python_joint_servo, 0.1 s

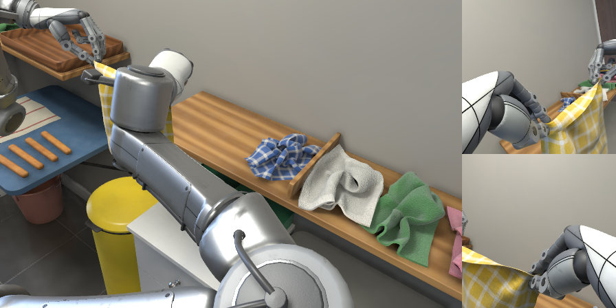R joints 97 77 -76 139 39 -44 104, 565 -50 1303, 33 55 -77, 82 23 52, 0, tips 18 45 134, 26 54 136, 7 51 136, -12 47 60. L joints 53 42 7 136 72 -94 51, 543 159 1304, 22 -56 -80, -81 35 -46, 0, tips 18 -44 133, 26 -56 135, 7 -55 134, -11 -46 61. Torso joints 724. Base. Camera 162 -572 1637, 62 51 -60, 67 -74 7
right.servo_j([1.701, 1.347, -1.325, 2.418, 0.683, -0.771, 1.816])
right.gripper.move(0.000)
right.move_thumb(0.018, 0.045, 0.134)
right.move_index(0.026, 0.054, 0.136)
right.move_middle(0.007, 0.051, 0.136)
right.move_ring(-0.012, 0.047, 0.060)
left.servo_j([0.928, 0.729, 0.115, 2.382, 1.259, -1.643, 0.892])
left.gripper.move(0.000)
left.move_thumb(0.018, -0.044, 0.133)
left.move_index(0.026, -0.056, 0.135)
left.move_middle(0.007, -0.055, 0.134)
left.move_ring(-0.011, -0.046, 0.061)
torso.move(0.724)
base.move(0.000, 0.000, 0.000)

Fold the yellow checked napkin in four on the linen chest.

right.move_thumb(0.020, 0.067, 0.125)
right.move_index(0.023, 0.042, 0.131)
right.move_middle(0.005, 0.041, 0.130)
right.move_ring(-0.011, 0.046, 0.060)
left.move_thumb(0.020, -0.062, 0.126)
left.move_index(0.023, -0.045, 0.131)
left.move_middle(0.006, -0.048, 0.131)
left.move_ring(-0.011, -0.046, 0.060)
